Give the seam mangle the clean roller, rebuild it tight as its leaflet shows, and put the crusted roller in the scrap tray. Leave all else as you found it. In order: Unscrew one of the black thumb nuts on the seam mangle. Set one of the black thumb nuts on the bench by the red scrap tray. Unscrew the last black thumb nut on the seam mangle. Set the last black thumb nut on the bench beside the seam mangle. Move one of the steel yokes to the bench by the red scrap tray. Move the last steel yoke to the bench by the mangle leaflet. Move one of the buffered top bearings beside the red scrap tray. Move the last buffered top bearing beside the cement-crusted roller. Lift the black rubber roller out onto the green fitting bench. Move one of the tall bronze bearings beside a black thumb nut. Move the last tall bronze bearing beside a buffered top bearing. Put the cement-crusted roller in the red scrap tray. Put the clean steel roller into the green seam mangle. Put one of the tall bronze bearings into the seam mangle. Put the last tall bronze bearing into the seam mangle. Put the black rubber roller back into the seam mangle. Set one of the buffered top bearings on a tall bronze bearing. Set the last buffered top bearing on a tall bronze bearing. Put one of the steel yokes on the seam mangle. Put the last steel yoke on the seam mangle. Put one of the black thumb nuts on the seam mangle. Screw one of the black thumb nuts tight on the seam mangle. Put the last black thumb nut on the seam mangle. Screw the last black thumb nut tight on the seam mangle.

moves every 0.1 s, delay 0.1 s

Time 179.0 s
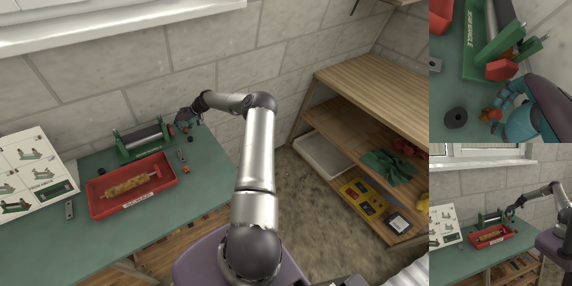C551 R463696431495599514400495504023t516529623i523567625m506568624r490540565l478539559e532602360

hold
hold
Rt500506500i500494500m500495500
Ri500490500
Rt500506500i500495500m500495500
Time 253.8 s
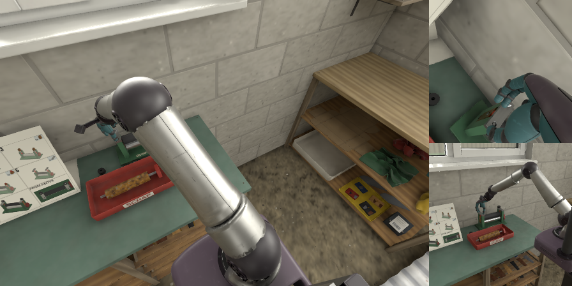C551 R393664387501600501421500562039t515520625i524573625m506574626r490540566l479539560e471565320

R459521462499468501500
R469528471499477501500
R480534481499487501500
R489539488
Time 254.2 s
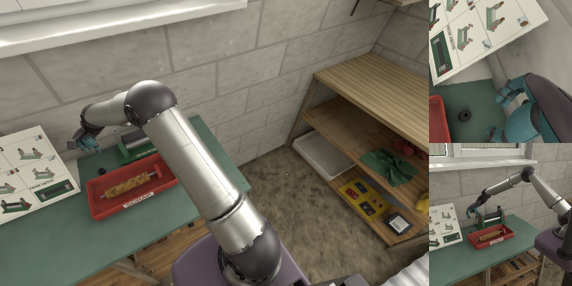C551 R378670373501600501404500528039t515520625i524573625m506574626r490540566l479539560e470573328

R496539494
R499534498
R501525499
R502514500
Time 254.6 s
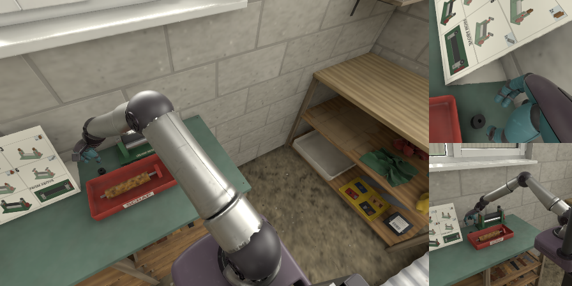C551 R375683370500600500403500523039t515520625i524573625m506574626r490540566l479539560e467582332

R502506499
hold
hold
hold
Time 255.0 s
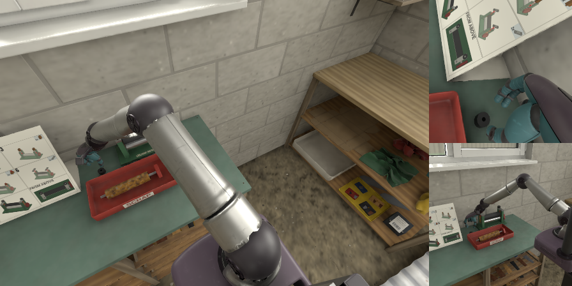C551 R375687370500600500403500524039t515520625i524573625m506574626r490540566l479539560e466584333

hold
hold
R502499501
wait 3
R501509499
R501519499
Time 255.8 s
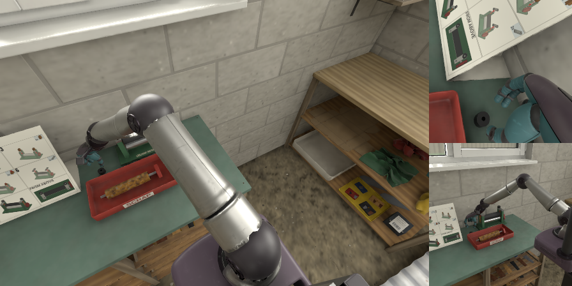C551 R375687371500600500403500524039t515520625i524573625m506574626r490540566l479539560e467584334

R501529499
R501532500501500500500
R501528500
R501522499
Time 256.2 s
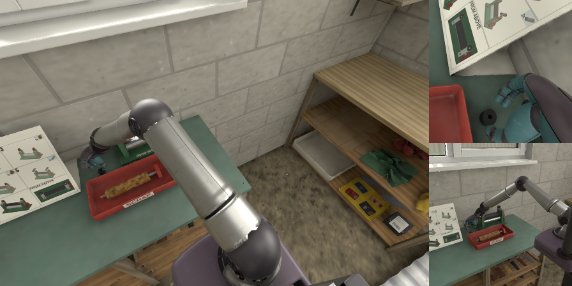C551 R375695371500600500403500524039t515520625i524573625m506574626r490540566l479539560e465589335

R501513499500500500500
hold
hold
hold
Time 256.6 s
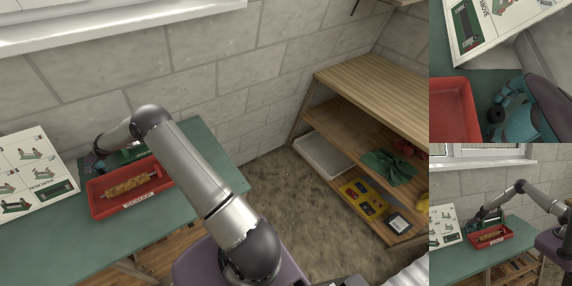C551 R375701370500600500403500523039t515520625i524573625m506574626r490540566l479539560e464594336

hold
Rt500506500i500489500m500489500
hold
Rt500506500i500494500m500494500
Rt500505500i500497500m500497500
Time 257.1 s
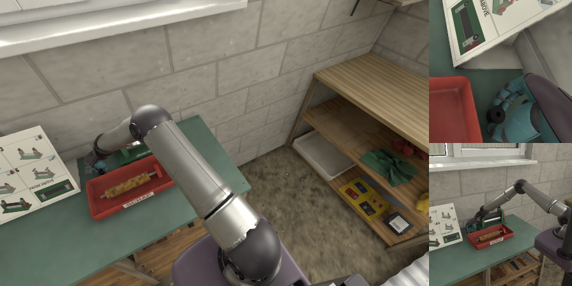C551 R375701371500600500403500524025t515524625i524564626m506565626r490540566l479539560e464594336

Rt500508498i499496499m500496498l500500499
Rt501514496i499492498m500492497r500500497l500500497
Rt502520493i498489496m499489495
hold
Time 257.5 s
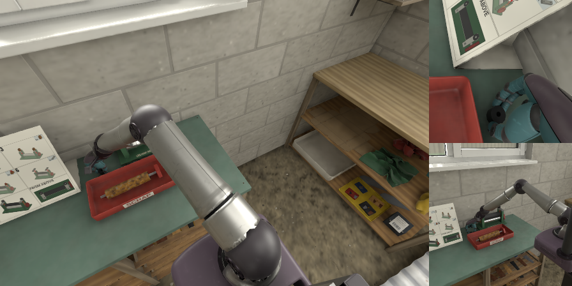C551 R375701371500600500403500524022t515527624i524563626m506564625r491540564l479539558e464594336

Rt502520494i498489497m499489496r500500497l501500498
R502498500m500489496l501501498
R502492500r499500497l501501498
R502483500r499500497l500500498
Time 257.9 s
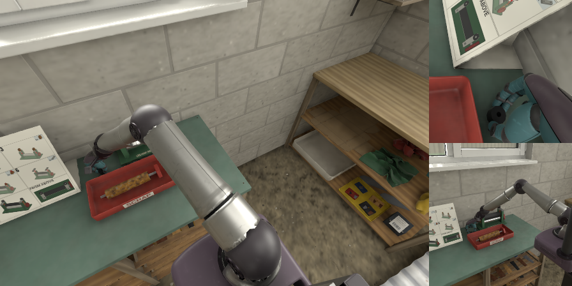C551 R375701371500600500403500524021t515527624i523563626m506563625r491540561l479540555e464594336

R501471499
R501461499r500501497l500500498
R501454500
R503451502
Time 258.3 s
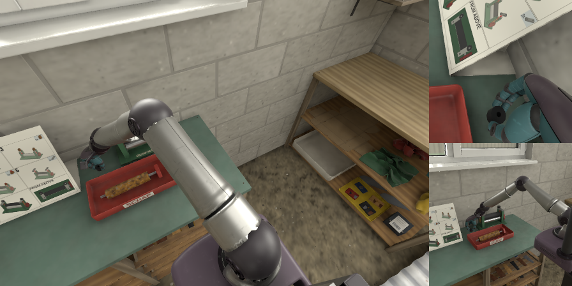C551 R375692370500600500403500524021t515527624i523562626m506563625r490540558l479540553e465588335

R505451507t501520494r500501499l500501498
R509453513
R515456524
R522460537r500501499
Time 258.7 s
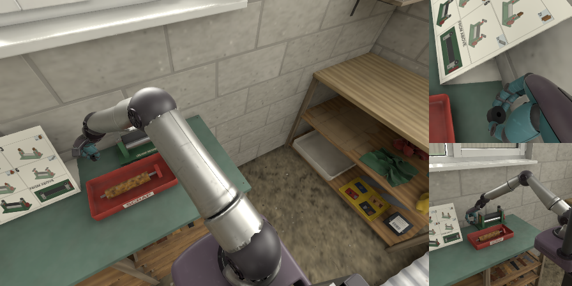C551 R376676374500600501403500524021t515527624i523562626m506563625r490541557l478541551e469579332

R529464549
R532467556
R532472555
R529478548
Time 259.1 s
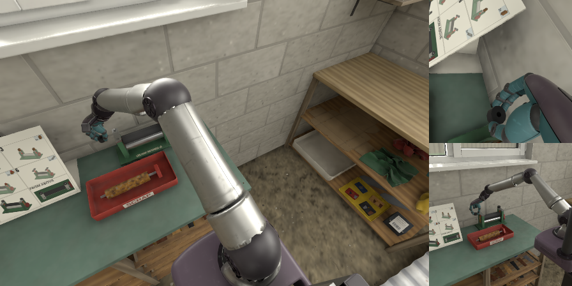C551 R385664390500600501403500524021t515527624i523562626m506563625r490542556l478541551e476576336

R522489536
R515502522
R508509511
hold
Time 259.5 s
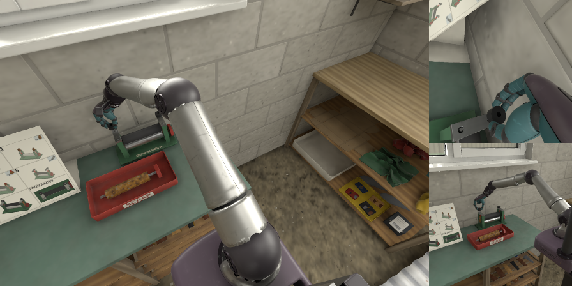C551 R392661401500600500403500523021t515527624i523562626m506563625r490542556l478541551e481579342

hold
hold
hold
R501500498500500502500e500500500
R501502498499500504500e503501502
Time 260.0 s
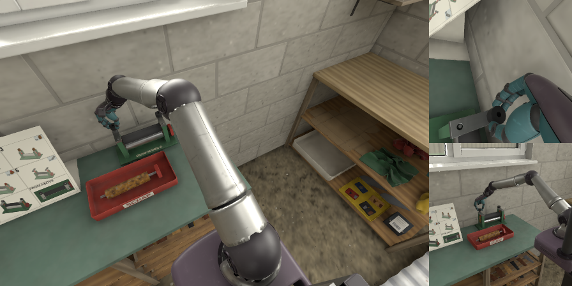C551 R392663402500600500403500523021t515527624i523562626m506563625r490542556l478541551e481581343

R502505498
R502507499
R501505499
hold
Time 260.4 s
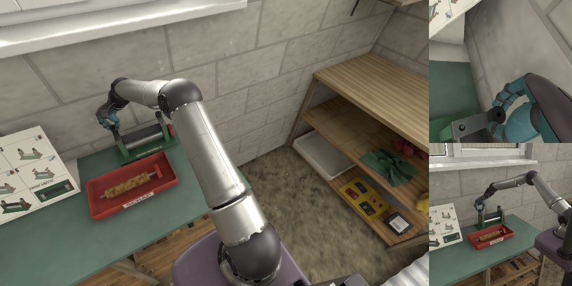C551 R392665402497600499403497524021t515527624i523562626m506563625r490542556l478541551e482581343

hold
R501501499500520500500
R501502499500540500500
R502502499500553500500
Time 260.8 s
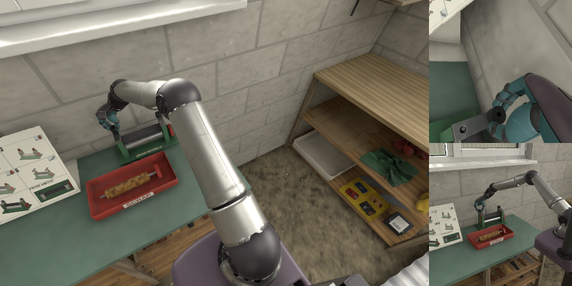C551 R391665401497600499406497534021t514527624i523562626m506563625r490542556l478541551e481580342

R502502499500555500500
R502502500500555500500
R502501500501555500500t505519495r499501500l500501500
R502501500501557500500
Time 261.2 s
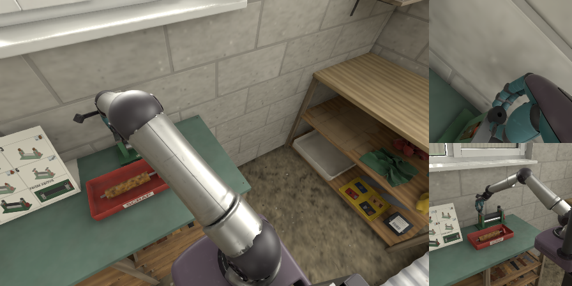C551 R391665402497600500444498583021t513527624i523562625m506564625r490542556l478541551e464573323

R502500500502560499500
R501500500502560499500
R501500499502556499500
R501500500502551499500
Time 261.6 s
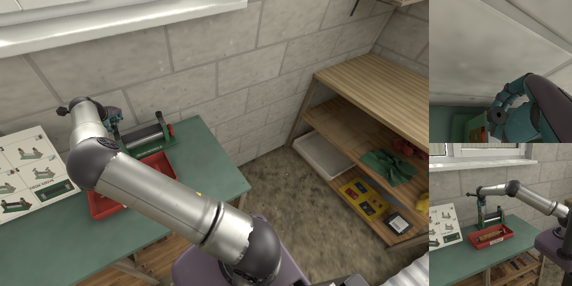C551 R392665403498600502507498600021t515526624i523562625m506563625r490543556l478542551e446587305

R502500499501540499500
R502501499501525499500i499492497m500491497
Rt504519495
Rt504518495
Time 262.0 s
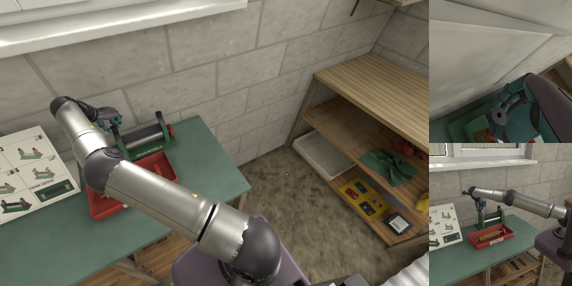C551 R392665402500600504547497588021t514526624i523561625m506563626r490543556l478542551e443603310

Rm499491496
Ri499492497
Rt503513497i499494498m500493497
Rt501504499i500498499m500498499
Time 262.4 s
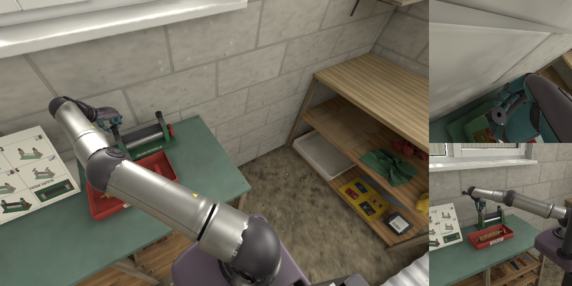C551 R392665402501600504549497587022t515526624i524562625m506563625r490543556l478542551e443605312

Rt500499500i500501500m501501500
Rt500497500i500503500m500503500
Rt500495500i500505500m500505500
Rt500495500i499508500m500508500r500498503l501498503
R502498499t500498500i500506500m500505500r501497504l500499503
Rt500501500r500498506l500499504
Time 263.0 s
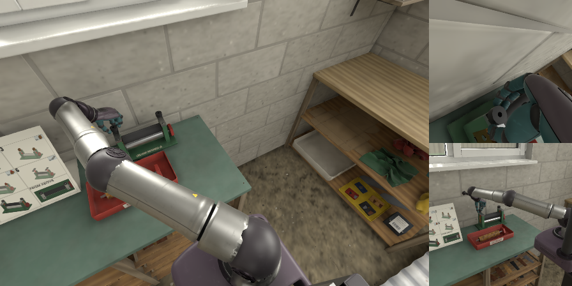C551 R392666402501600504549497587032t514521624i524567625m506569625r490543557l478542551e443605312

R502498499501500501500l500499502
R502498498504500503500l501498504
R503498497508500506500r500500502
R503497495511500508500r500500502l501499503
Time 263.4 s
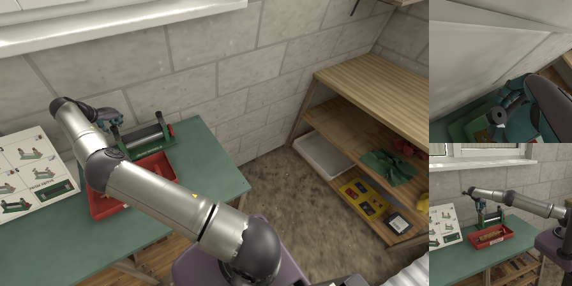C551 R392665402500600505549496587034t515522624i524571625m506571625r490540562l478540556e442604310

R504497496512500508500r500500502
R505497500r500500502l500500502
R505498505505500503500
R500499514
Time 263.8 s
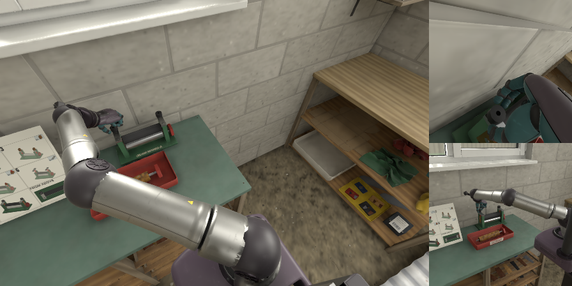C551 R392665402491598517550490586034t515522624i524571625m506571625r490540565l479539559e440599300

R496500520
R499500525t501503500
R508500525
R519500517t501508500
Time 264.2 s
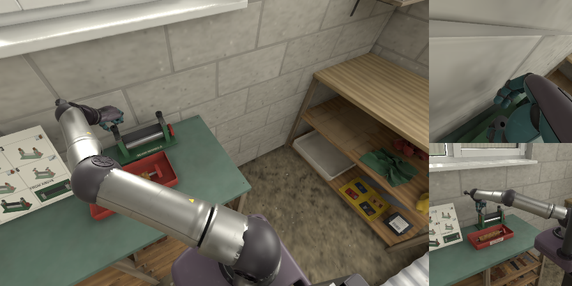C551 R391665407490598518549489586039t514517625i524571625m506571625r490540566l478539560e441602305

R525499506t499509499
R526499491t496508499
R522500480t492504499
R510501473t491499500e494489470
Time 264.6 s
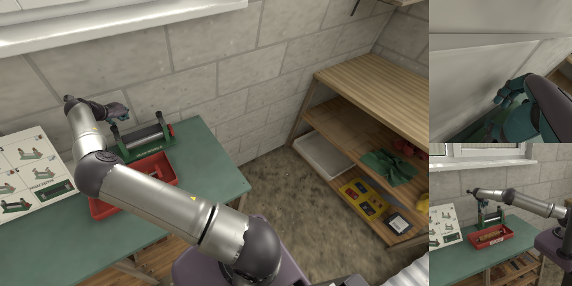C551 R397664411490598519550489586028t522528624i524571625m506571625r490540566l478539560e442599305

R497501473t493495500e494497476
R485501482t495492501e495508490
R479500494t498493501
R479500508t502493501
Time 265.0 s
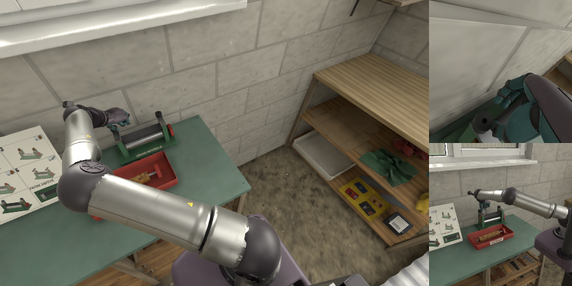C551 R398665404490598519550489586028t510528623i524571625m506571625r490540566l478539560e440597297

R482500518t506494501
R493501524t510498501
R506500525500500500500t511504501
R519499517t508508500
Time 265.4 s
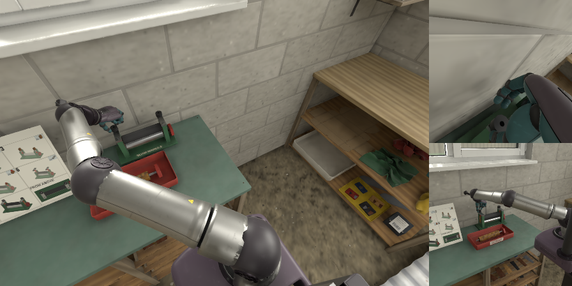C551 R391665408490598518549489586042t511514624i524571625m506571625r490540566l478539560e441603305

R525499506t504510500
R526499492t499510499
R523499481t493509499
R512501474
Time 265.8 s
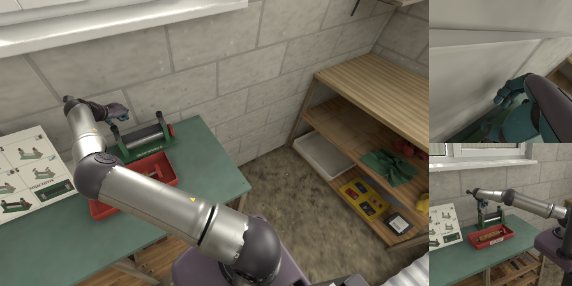C551 R397665411490598519550489586032t527524624i524571625m506571625r490540566l478539560e442600304

R498501473t488496501
R485502481t490492501
R477501492t493488502
R477501506t498487502
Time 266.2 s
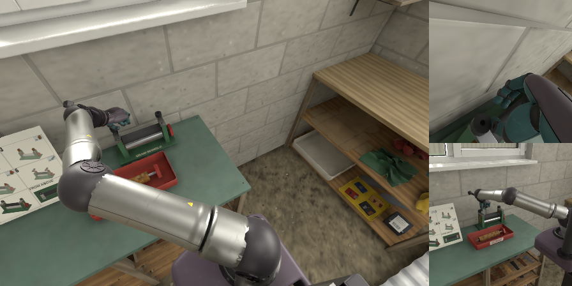C551 R398665404490598518550489586023t513533622i524571625m506571625r490540566l478539560e439597297

R481500518t504489502
R493501524t510494502
R506500525t511501501
R518499517t509506500
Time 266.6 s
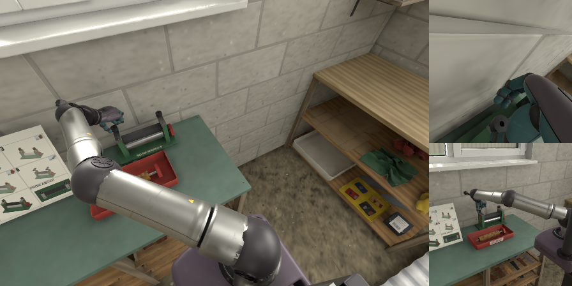C551 R391665407491598518549489586043t509513625i524571625m506571625r490540566l478539560e441603305

R525499506t505510499
R526499493t500512499
R524499482t493513499
R515500475t490510499
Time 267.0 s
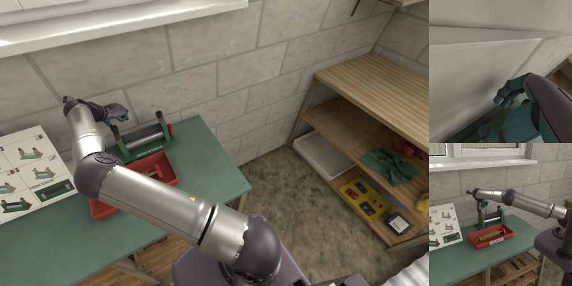C551 R396665410490598518550489586039t529517624i524571625m506571625r490540566l478539560e442600304

R503502473t486501501
R486503480t486494501
R477502492t489488502
R475502505t494485502
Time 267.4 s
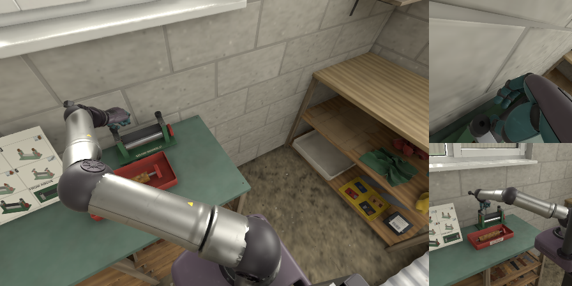C551 R398665404490598519550489586020t515536622i524571625m506571625r490540566l478539560e439596297

R480502517t501484503
R490501523t510487503
R503501525t516497503
R518500519t515506502
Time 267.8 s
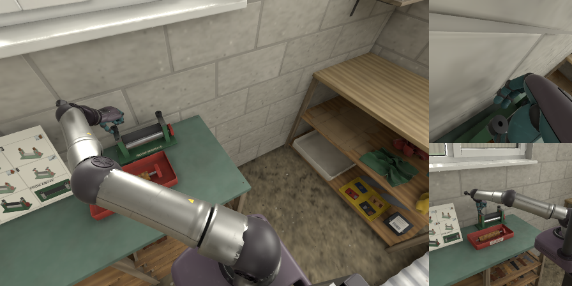C551 R391665407491598518549489586044t503513624i524571625m506571625r490540566l478539560e440602305

R526499507t510511500
R527498493t504514499
R525498481t496515499
R519499475t489513499
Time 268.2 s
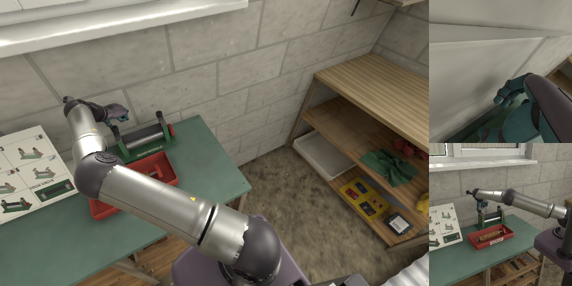C551 R396665410490598518550489586042t529515625i524571625m506571625r490540566l478539560e442600305

R512500472t484505500
R496501477494499497500t483495502
R483502488489499494500t487490502
R478501499486499492500t492492501
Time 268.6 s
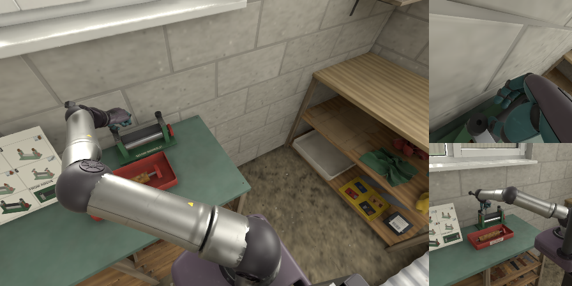C551 R399665403491598517550489586025t518531623i524571625m506571625r490540566l478539560e440595297

R480500502485498492500t498494500
R487498501489487494500t503497500
R494497499494473497500t505499500
R499497499498461499500e502466480
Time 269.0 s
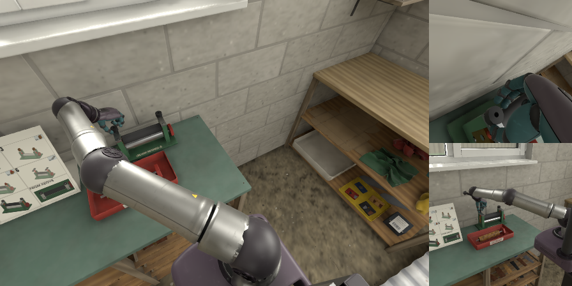C551 R393666402500600502546499589033t512523624i524571625m506571625r490540566l478539560e443602310

R501498498500450500500
R503500499500442500500
R503500500500438501500
R503500499501438501500
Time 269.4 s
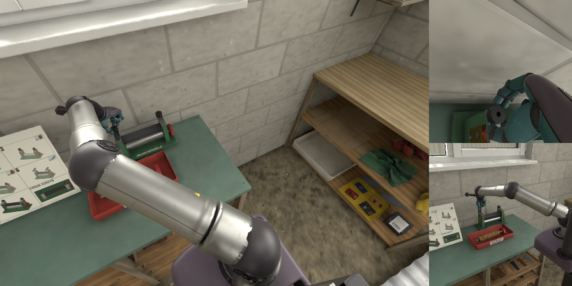C551 R392666402501600499495501600034t515523624i524571625m506571625r490540566l478539560e446588306

R501499499501439502500
R500497498501440502500
R500495499501439502500
R500495500501437502500
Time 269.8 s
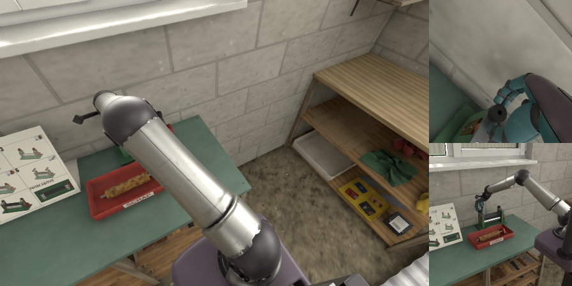C551 R392667402502600499431502572033t515523624i524571625m506571625r490540566l478539560e464575324

R502494502500445503500
R503495503500464503500
hold
hold
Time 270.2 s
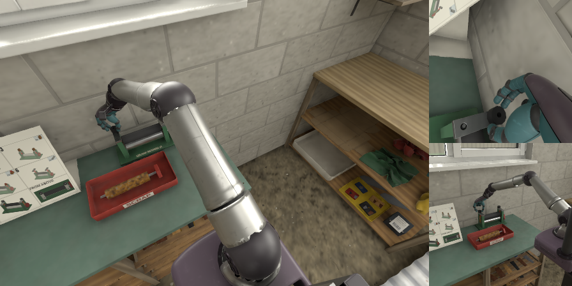C551 R392666401501600501402501518033t515523624i524571625m506571625r490540566l478539560e479582342

R502499499499498501500
hold
hold
R502499499500500500500
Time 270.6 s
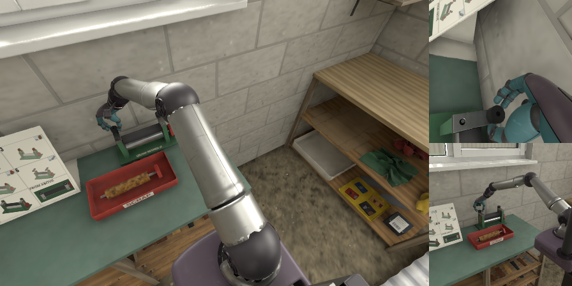C551 R392666402500600500401500512033t515523624i524571625m506571625r490540566l478539560e480584344

R503499498500504500500
R503499497500522499500
R502500497500542499500
R502500498500554500500
